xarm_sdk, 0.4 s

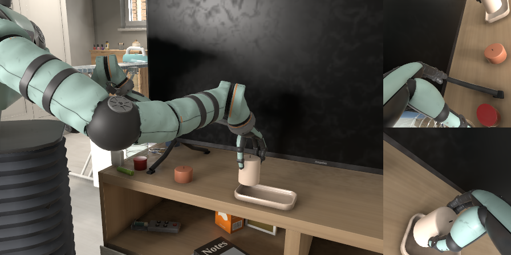R 660 -206 93, 0 0 -100, 92 39 0, 46, tips 13 10 104, 18 69 105, 3 69 105. L 431 68 143, 0 0 -100, -100 0 0, 81, tips 13 10 103, 18 -89 104, 3 -89 105. Camera 284 -906 390, 29 92 -25, 95 -30 0
right.set_servo_cartesian([659.8, -206.5, 92.8, -179.9, -0.1, 113.1])
right.set_gripper_position(489)
right.move_thumb(13.0, 10.0, 104.4)
right.move_index(17.7, 68.9, 105.4)
right.move_middle(3.3, 69.1, 105.2)
left.set_servo_cartesian([431.1, 67.5, 143.5, -180.0, 0.0, -90.0])
left.set_gripper_position(850)
left.move_thumb(12.8, 10.3, 103.3)
left.move_index(17.8, -89.0, 104.3)
left.move_middle(3.5, -89.5, 105.3)

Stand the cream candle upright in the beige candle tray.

right.set_servo_cartesian([668.7, -216.5, 85.5, -180.1, 0.2, 113.0])
right.set_gripper_position(334)
right.move_thumb(14.9, 38.7, 97.5)
right.move_index(16.8, 51.2, 102.4)
right.move_middle(4.0, 59.2, 103.3)
left.set_servo_cartesian([430.9, 67.8, 143.4, -180.0, 0.0, -90.0])
